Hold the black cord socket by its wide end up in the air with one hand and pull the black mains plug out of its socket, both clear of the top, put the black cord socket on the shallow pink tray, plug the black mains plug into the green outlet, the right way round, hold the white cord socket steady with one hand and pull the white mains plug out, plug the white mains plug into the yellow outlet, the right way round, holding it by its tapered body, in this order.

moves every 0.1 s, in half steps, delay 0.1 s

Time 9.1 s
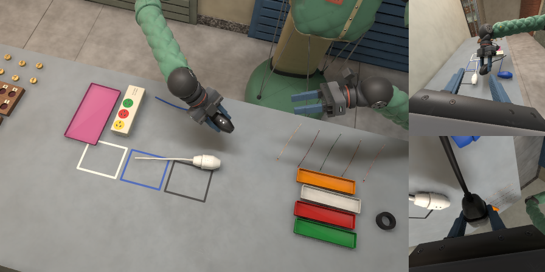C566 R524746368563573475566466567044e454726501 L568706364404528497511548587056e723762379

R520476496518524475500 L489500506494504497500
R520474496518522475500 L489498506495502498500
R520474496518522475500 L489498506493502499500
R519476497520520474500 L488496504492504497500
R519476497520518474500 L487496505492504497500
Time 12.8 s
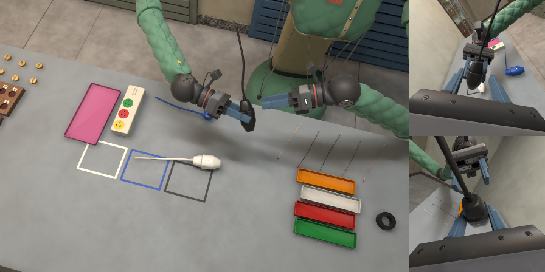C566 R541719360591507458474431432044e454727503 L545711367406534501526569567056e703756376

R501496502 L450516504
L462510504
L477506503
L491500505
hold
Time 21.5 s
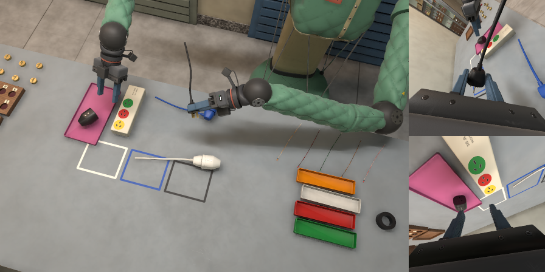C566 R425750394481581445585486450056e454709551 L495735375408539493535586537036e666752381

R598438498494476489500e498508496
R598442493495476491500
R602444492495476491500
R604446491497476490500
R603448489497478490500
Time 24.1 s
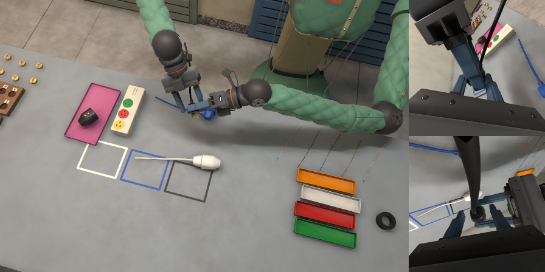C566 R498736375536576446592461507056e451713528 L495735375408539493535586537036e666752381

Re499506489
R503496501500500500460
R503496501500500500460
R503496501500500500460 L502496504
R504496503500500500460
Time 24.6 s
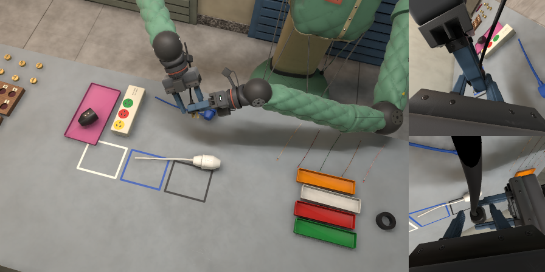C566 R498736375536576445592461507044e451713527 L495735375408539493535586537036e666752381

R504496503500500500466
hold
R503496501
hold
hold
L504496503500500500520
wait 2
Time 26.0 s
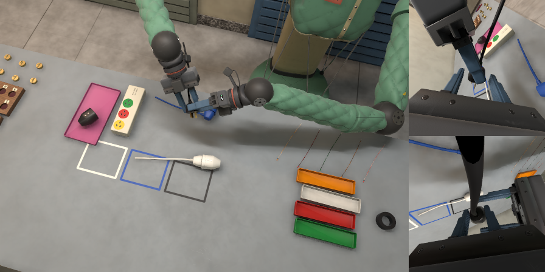C566 R494738376534577446593466511033e451713529 L498734375408540493535586537056e669752380

R434520530499480528500 L561472504504498498506
R430520530502478530500 L555480501511494494500
R430520530507480530500 L543488496518490491500
R432518529510480531500 L533496489521488489500
R434516530513480529500 L528502485520488487500
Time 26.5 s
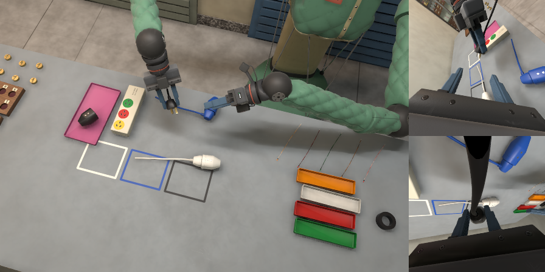C566 R476744384522586454595491529033e451713534 L511730374411545492536580548062e677750377

R441512529515480528500 L528508481520486487500
R444508527515480528500 L528510476521486489500
R448508525517480527500 L524512474521486489500
R450508524519480528500 L521516471520486487500
R451508523518480526500 L520520469519488488500
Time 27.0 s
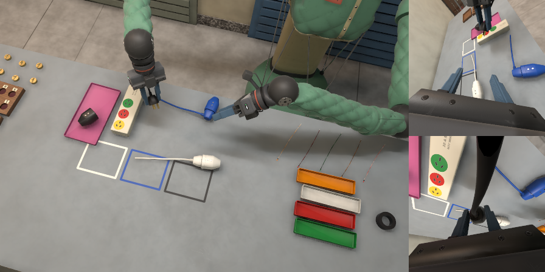C566 R460748390506595470588509547033e451713532 L517734367418557491537564567062e680749376

R454508524518480526500 L518522466519488490500
R458508524520480526500 L515524465521486489500
R464506521522478525500 L515526465520486487500
R465506519522478525500e498502470 L514528466519486488500
R466508518521478523500e499500471 L511530465519486490500e479508507
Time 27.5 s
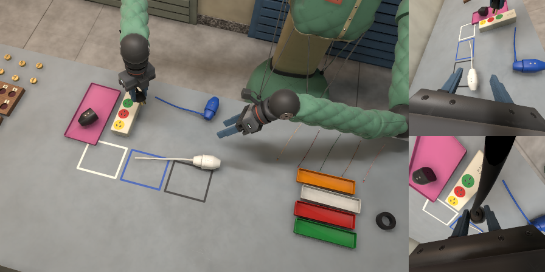C566 R449751395490598485575517564033e451713530 L521741358425566493534548581062e680749376

R471508518521480523500 L507530467519486490500e475512509
R473508517521478523500 L507532467520486487500
R476508515523478522500 L504528469521486489500
R479510516523478522500 L503532471521486489500
R480512513522478520500 L501532477519486488500
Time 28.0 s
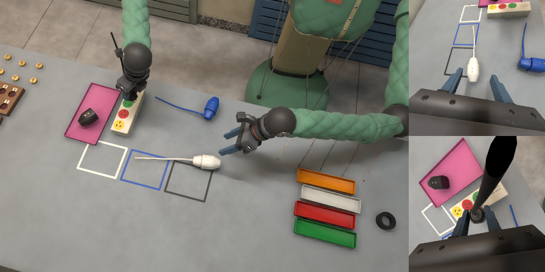C566 R440754399470595502555516582033e451714525 L522751349433574498526526593062e676750377

R481512512522478520500 L498530479519484488500
R487512509522478520500 L494528485519486490500
R490512507522476520500 L494526489519486490500
R492512506523478517500 L495522494518488491500
R494510505520480517500 L494518497514490493500
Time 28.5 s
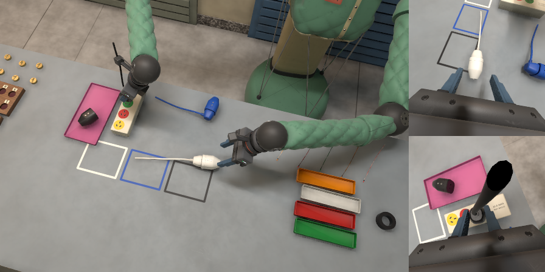C566 R436759401452587512534506594033e451715521 L520759344441580504515506599062e669749379

R496506505515484512500 L496512497511492494500
R498504505509490509500 L500506500507494496500
R500500504505496504500 L501500502
hold
hold
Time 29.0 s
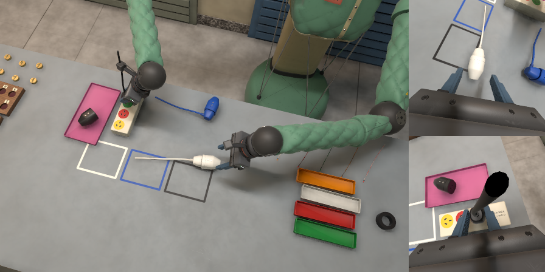C566 R435761402445582515526500597033e451716520 L519762344443582506511500599062e667749380

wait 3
R500502500
R499510498501498502500
R500514500
R503510501
R503508501
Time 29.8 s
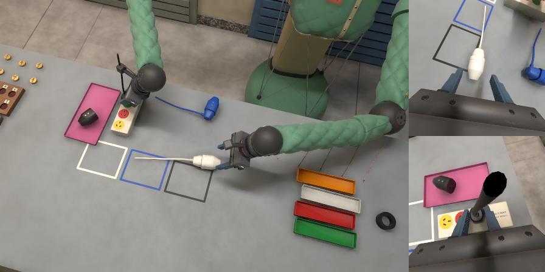C566 R434764402444581515525499597033e451716520 L519762344443582506511500599062e667749380

R503508501
hold
hold
hold
R501508502
R501518502
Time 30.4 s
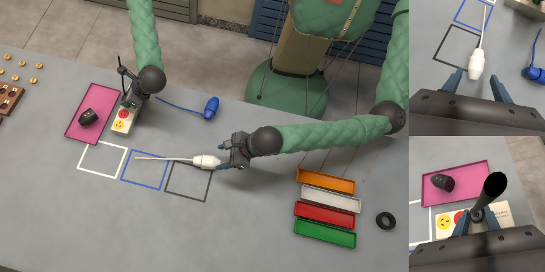C566 R434766401444581515525500597033e451717520 L519762344443582506511500599062e667749380

R501524502
R501528502
R501530502
R501534502
R501530502501500497500
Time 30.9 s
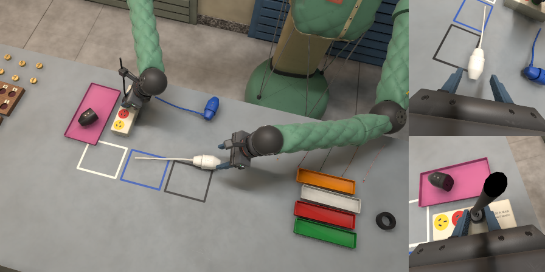C566 R434769401443581514525500597033e451717519 L520762344443582506511500599062e667749380

hold
hold
R501530502
R501534502
hold
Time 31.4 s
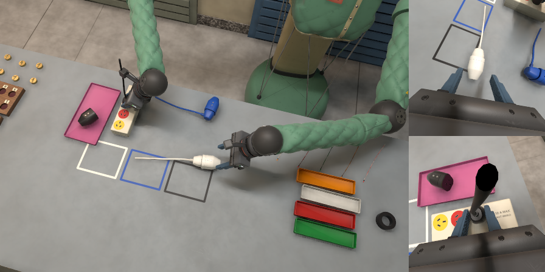C566 R434770401442580515525500597034e451718519 L519762344443582506511500599062e666749380

R501530502
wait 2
R501516502 L488514499
R501504502 L477532499497502499500
R502498504 L470544502
R502494504 L471540506
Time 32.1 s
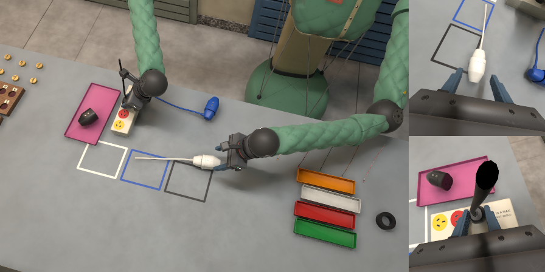C566 R434770401443581515525500597033e451718519 L516767343443582506512501599062e662751382

L477534508
R504494503 L483524507
L488518507
L489514506
hold
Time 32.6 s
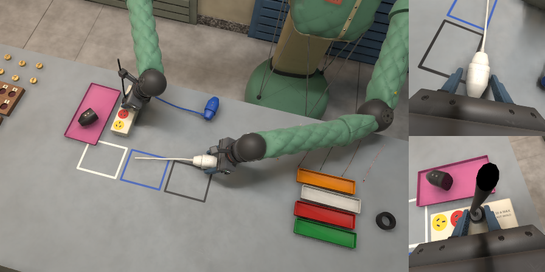C566 R434770401444581515525500597033e451717520 L510776344443582506512501599062e658753384

hold
R504494503500500500523 L503498501500500500460
L503498501500500500460
L504496503500500500460
L504496503500500500460
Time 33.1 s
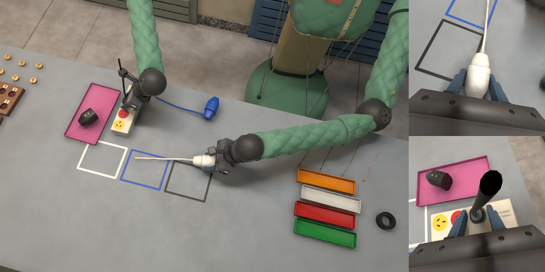C566 R434769402444581515525500597055e451717520 L509777344443582506512501599044e658753384

L501496502501500502490
L501496502501500502490
L504496503500500500490
hold
L503496501
hold
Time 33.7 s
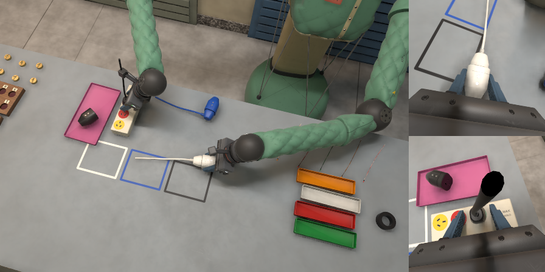C566 R434769401444581515525500597056e451717520 L509777344443582506512500599044e658753384

hold
hold
R517476498 L502482504
R532452492 L502468504
R545436487495496498500 L503452501
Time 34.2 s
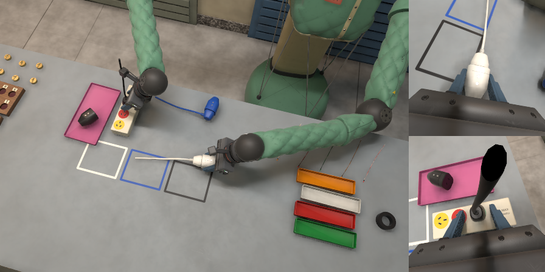C566 R436767401444581515525500597056e451717520 L509775344443582506512500599044e658753384

R551436485488492495500 L503444501501500502500e478482505
R544452486481486490500 L502452504507504505500
R539464484475482486500 L501468506515508508500
R539476484472480485500 L503484505519510510500
R544478481472480485500 L503492505519510510500
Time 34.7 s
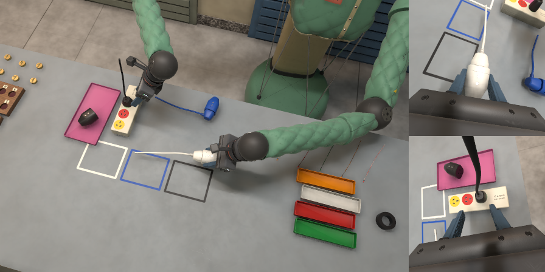C566 R449754396451587492513516598056e451714525 L509765345440578517517492598044e656751384

R549480481473480487500 L505498504519510510500
R552480479473478487500 L503500505518510509500
R558482476472478485500 L503504505518510509500
R562486472472478485500 L505504504519510510500
R565490468474476484500 L505506502519508510500
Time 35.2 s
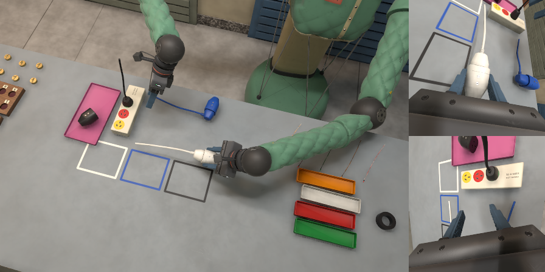C566 R463750390467587463498539592056e451713533 L509766346436568535527477594044e653755387

R569492464474476484500 L505508502521508509500
R571496458474476484500 L505508504521510509500
R572498453474476484500 L505506502519510510500
R572502448476476484500 L507508501518510509500
R577508444477474483500 L505508502518510509500
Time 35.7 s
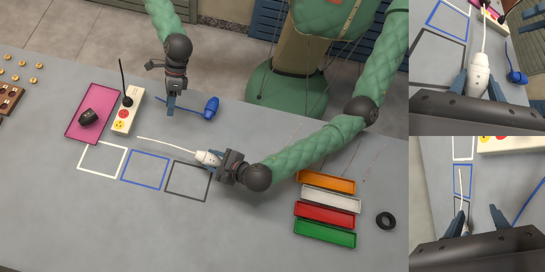C566 R481750378489579439486560579056e451714533 L510769345434555552537464585044e649758390

R576514435477474483500e497510456 L505508504518510509500e465486514
R570520431479474482500 L506504503516508510500e457488518
R570522422480472479500e500514436 L507502501515508508500
R558526429483476480500e500520436 L505500504513506507500
R537528449490482485500e501524450 L505502504509504504500
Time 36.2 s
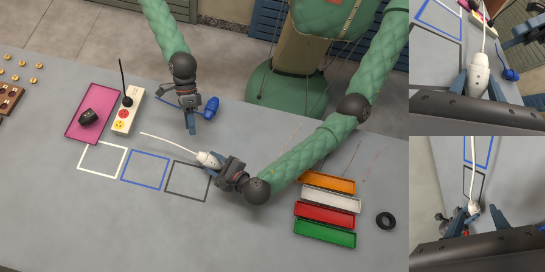C566 R497755362515568428481573565056e451715524 L511771345435542564546455577044e644758393

R523514467493488490500e502516461
R513506486e501512477 L505494504503502501500
R507500496
R503498501
hold
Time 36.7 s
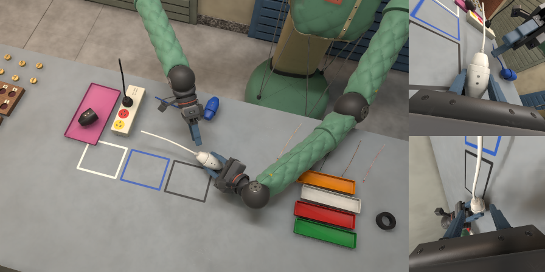C566 R501758356524563427481577561056e451718518 L511772346436539566548453574044e642758393

hold
hold
R509512482 L504494503
R514526463502500499500
R519536454
R517532459
